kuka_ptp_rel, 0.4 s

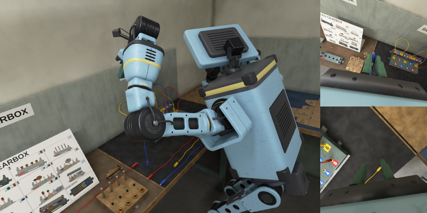R joints 143 70 -116 136 87 -85 -80, 381 -314 156, 15 -10 -98, -58 -82 -1, 40. L joints 164 70 -75 107 97 -115 -136, 383 415 532, 64 9 -77, 14 -99 0, 11. Torso joints 424. Base. Camera -239 915 760, 59 -67 -44, -77 -63 -8

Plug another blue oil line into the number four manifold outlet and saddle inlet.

R: PTP_REL {A1 0.01, A2 -0.07, A3 0.02, A4 0.02, A5 0.02, A6 -0.01, A7 0.08}
L: PTP_REL {A1 -0.01, A2 0.07, A3 0.00, A4 -0.01, A5 -0.01, A6 0.01, A7 -0.07}
L: GRIP(0.4)
